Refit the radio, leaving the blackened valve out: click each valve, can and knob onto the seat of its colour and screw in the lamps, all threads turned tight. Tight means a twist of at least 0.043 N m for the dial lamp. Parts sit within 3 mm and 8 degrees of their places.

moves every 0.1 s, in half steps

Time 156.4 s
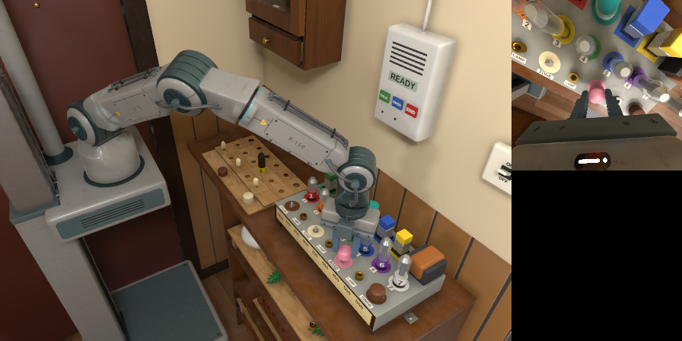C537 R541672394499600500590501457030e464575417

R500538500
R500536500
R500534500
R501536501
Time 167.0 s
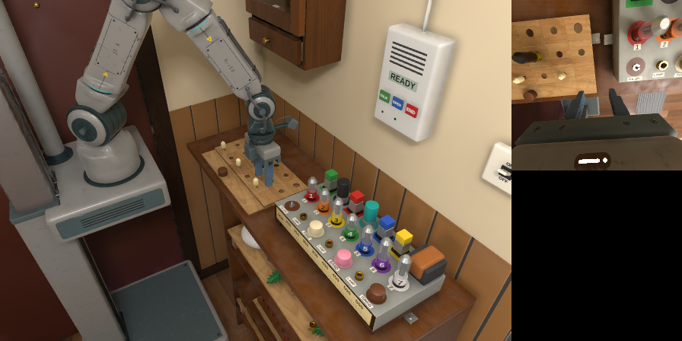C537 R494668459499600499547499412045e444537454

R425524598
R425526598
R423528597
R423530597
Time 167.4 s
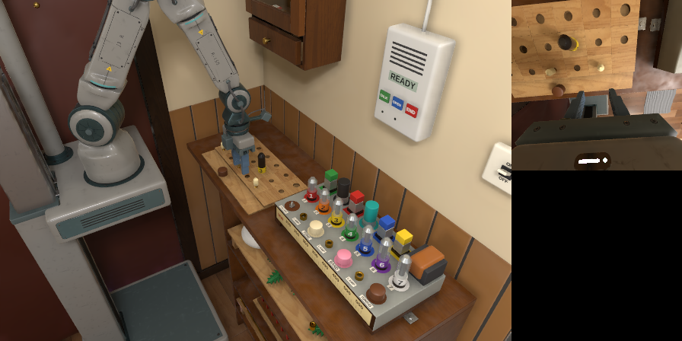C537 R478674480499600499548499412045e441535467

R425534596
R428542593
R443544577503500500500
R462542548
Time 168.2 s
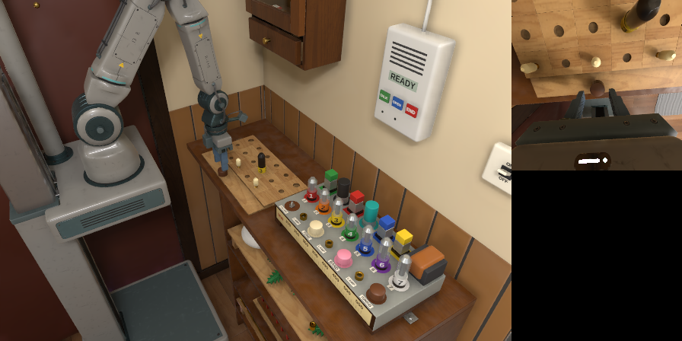C537 R462685500499600500547500412045e445541488

R500500500
R500510500
R501526499
R504534499
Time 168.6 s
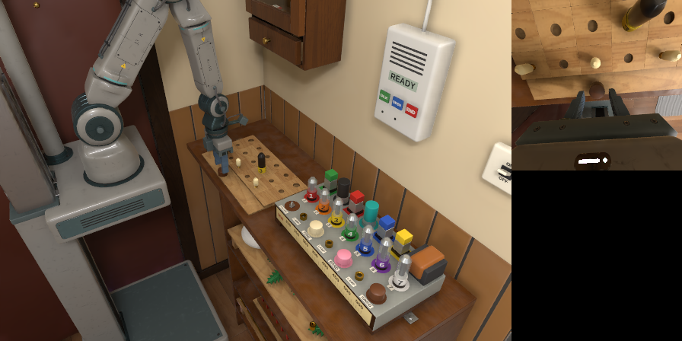C537 R463689500499600500548500412045e447543489

R503532500
R499522499
R499510499
hold
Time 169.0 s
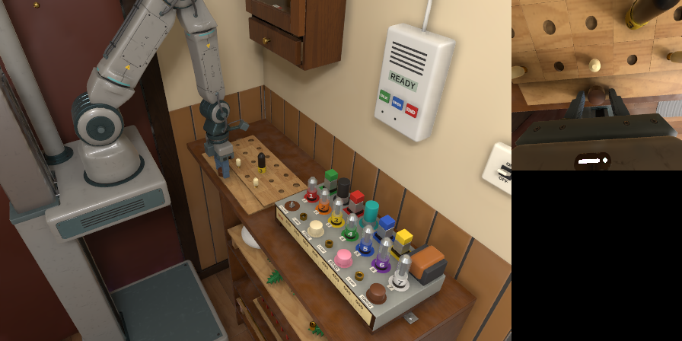C537 R463693500499600500548500412045e451547492

hold
R500500500500500500460
R500500500500500500460
R500500500500500500469
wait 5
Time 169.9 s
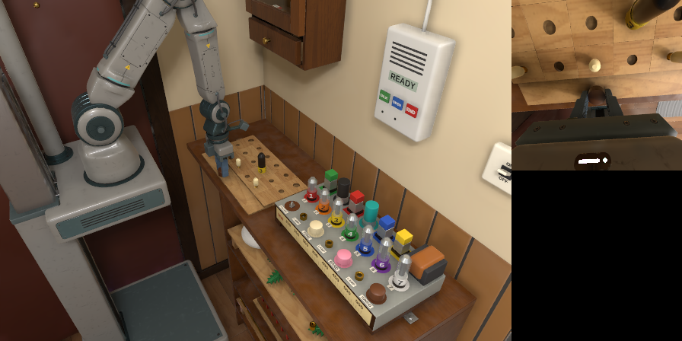C537 R463693500499600500548500412031e451547492

R503482497
R510464488
R531454463
R554452437
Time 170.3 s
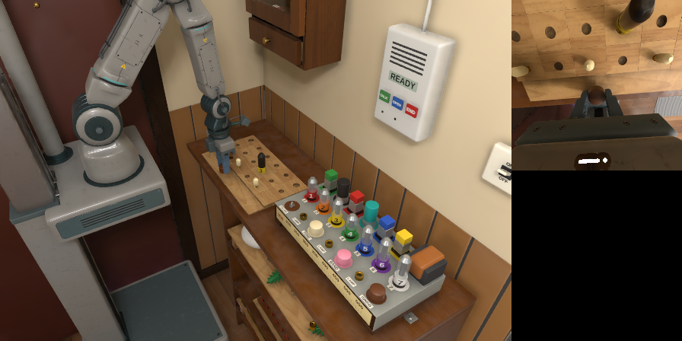C537 R466687496500600500548500412031e448542485

R570454420
R575458413
R578462413
R578464413
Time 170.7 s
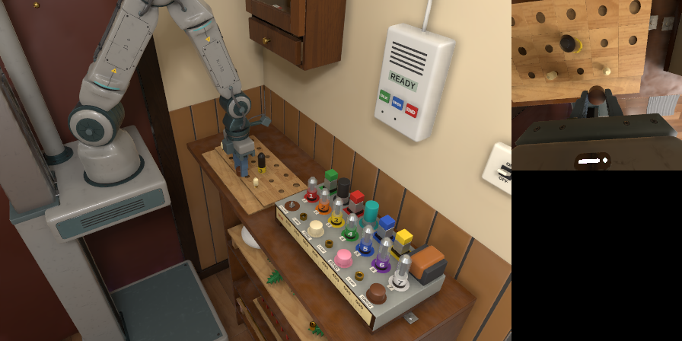C537 R482677478499600500548501412031e446538466

R578466413
R578468413
R578470410e508514441
R578474410e514518444
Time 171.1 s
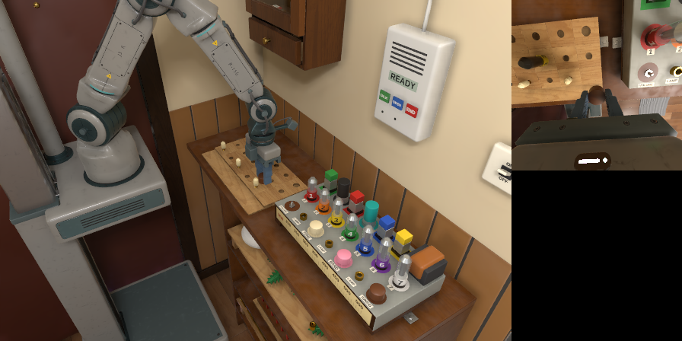C537 R499670460499600501548501412031e447540452

R576482412e521526451
R573492420e526530457
R552506442
R531518466
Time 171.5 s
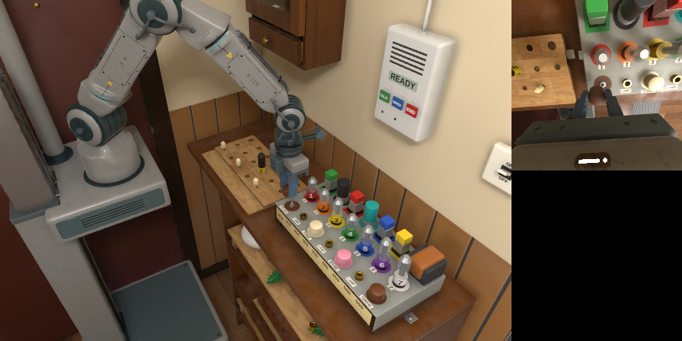C537 R513668443499600501547501412031e452546443

R512516486
hold
hold
hold
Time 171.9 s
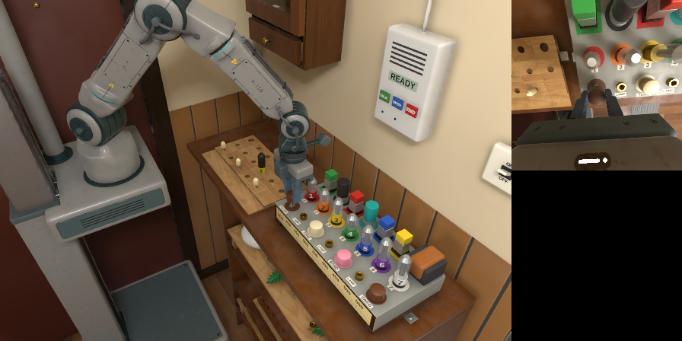C537 R515670441499600500547501412031e454548442

R500510503
R499522501
R500532500
R500534500
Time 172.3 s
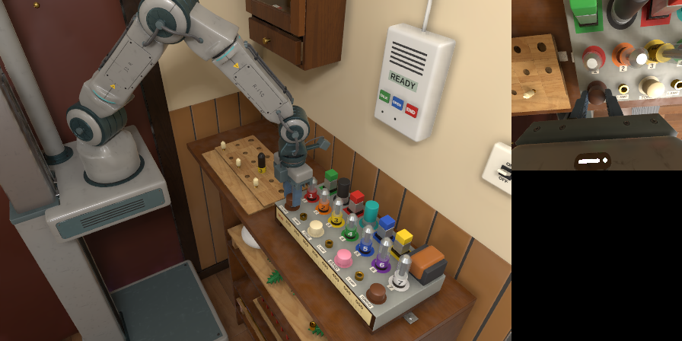C537 R515674441499600501547501412031e456550442

R500530500
R500526500
R500528500
hold
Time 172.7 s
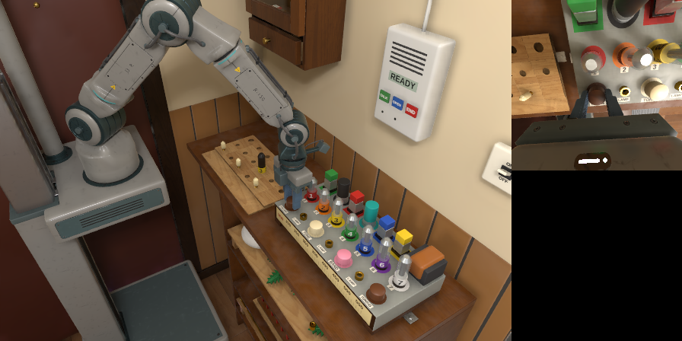C537 R515676441500600500547500412031e457551441

hold
hold
R500516500
R499508501
R499500501
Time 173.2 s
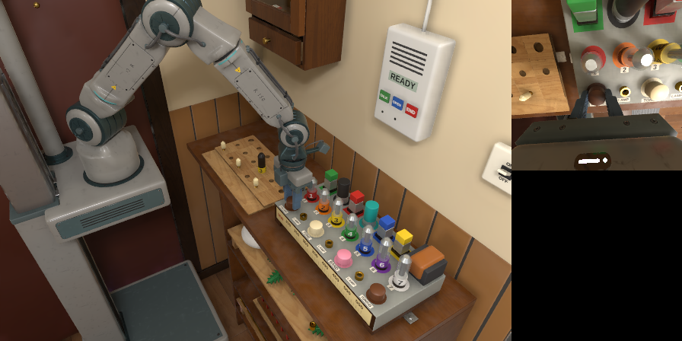C537 R515676441500600500547500412031e457551441

R499496501
R499494501
hold
hold
R500494500500500500514
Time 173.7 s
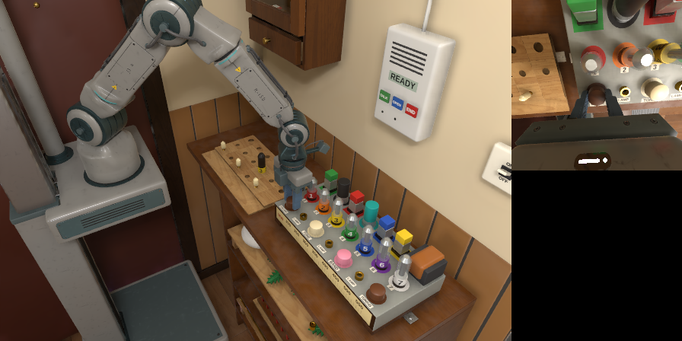C537 R515676441500600500547500412031e457550442

hold
hold
hold
R500490500
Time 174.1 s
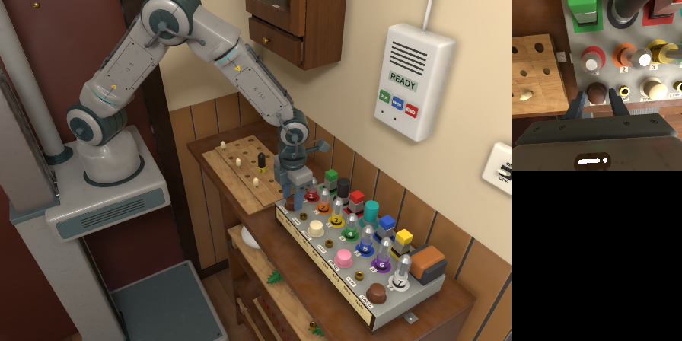C537 R515676441500600500547500412045e457550442

R499472501
R491458514
R476456536
R460468563500500500483
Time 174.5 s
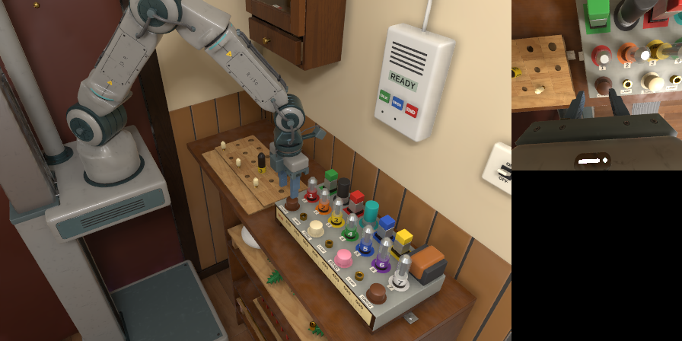C537 R512667446500600500547500412045e452545444

R445492585
R439516596
R437530600
R439540596500500503500
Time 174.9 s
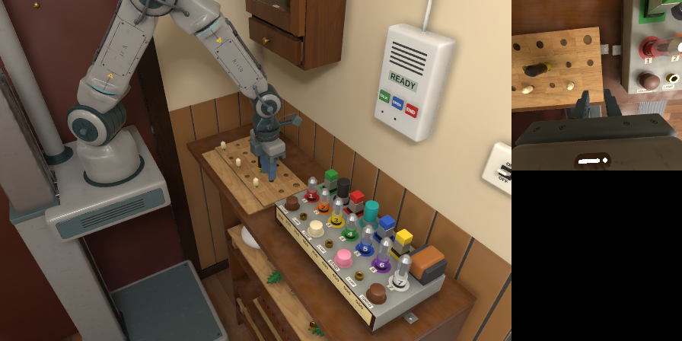C537 R498671467500600500548500412028e448540455

R442548588
R456552570
R474546540
R489532518
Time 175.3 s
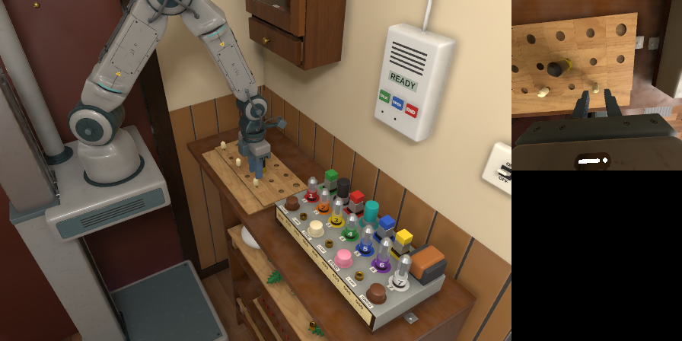C537 R490680479499600499547500412028e452543466

hold
R499504501
R500500500
hold
hold
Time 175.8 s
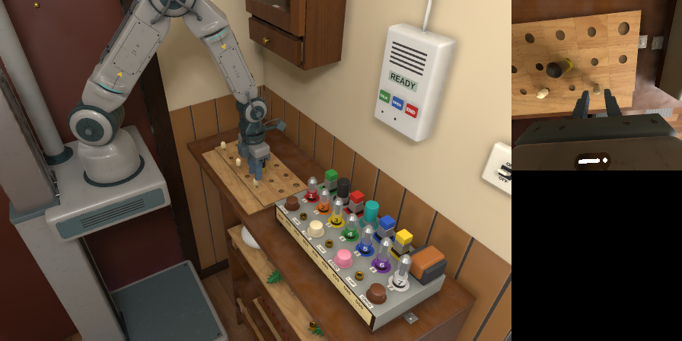C537 R490682480499600500547500412028e454544466

R500518500
R501536499
R503538500
R500530500
